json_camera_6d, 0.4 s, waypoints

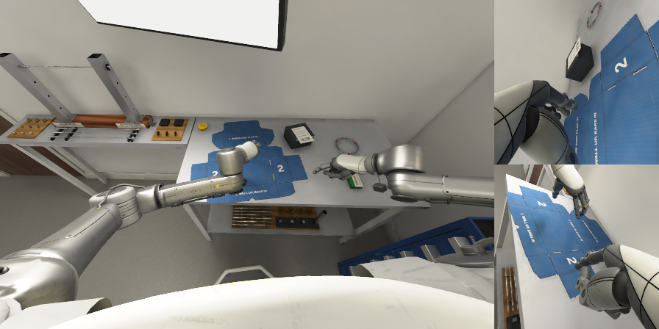R 324 60 654, 0 60 80, -70 -57 43, 0, tips 27 86 101, 31 119 131, 6 43 69, -10 40 64. L -8 -32 769, -24 13 96, -79 56 -27, 104, tips 9 10 133, 25 -112 135, 7 -113 135, -11 -113 131. Base. Head -6 53. Camera 1489, 0 -60 -80
{"right": {"position": [0.324, 0.060, 0.654], "rotation": [-0.719, 0.556, -0.418, -0.695, -0.574, 0.432], "gripper": 0.000, "thumb": [0.027, 0.086, 0.101], "index": [0.031, 0.119, 0.131], "middle": [0.006, 0.043, 0.069], "ring": [-0.010, 0.040, 0.064]}, "left": {"position": [-0.008, -0.032, 0.769], "rotation": [0.569, 0.822, 0.033, -0.787, 0.556, -0.269], "gripper": 0.104, "thumb": [0.009, 0.010, 0.133], "index": [0.025, -0.112, 0.135], "middle": [0.007, -0.113, 0.135], "ring": [-0.011, -0.113, 0.131]}, "base": [0.000, 0.000, 0.000], "head": [-0.109, 0.923]}

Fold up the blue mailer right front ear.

{"right": {"position": [0.305, 0.088, 0.688], "rotation": [-0.563, 0.660, -0.498, -0.827, -0.450, 0.338], "gripper": 0.000, "thumb": [0.028, 0.085, 0.102], "index": [0.032, 0.119, 0.131], "middle": [0.006, 0.044, 0.069], "ring": [-0.010, 0.040, 0.064]}, "left": {"position": [-0.006, -0.015, 0.776], "rotation": [0.800, 0.567, -0.195, -0.589, 0.683, -0.432], "gripper": 0.104, "thumb": [0.009, 0.010, 0.133], "index": [0.025, -0.112, 0.135], "middle": [0.007, -0.113, 0.135], "ring": [-0.011, -0.113, 0.131]}, "base": [0.000, 0.000, 0.000], "head": [-0.109, 0.923]}
